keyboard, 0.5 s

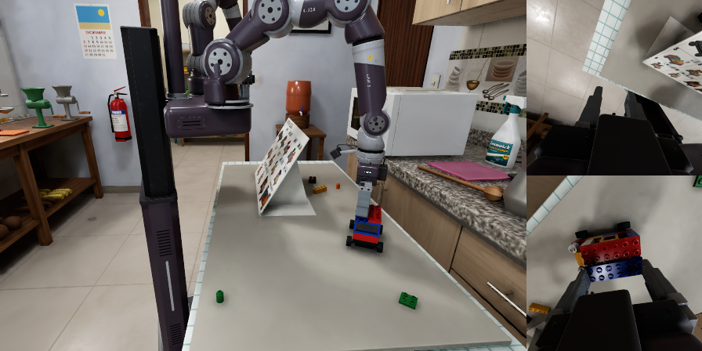R 275 333 690, 1 100 0, -36 0 -93, 89. L -87 124 1362, 0 100 0, 33 0 -94, 40. Base. Camera 1262, 0 34 94, 100 -1 0

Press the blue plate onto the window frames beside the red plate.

R> f2 s1 x10
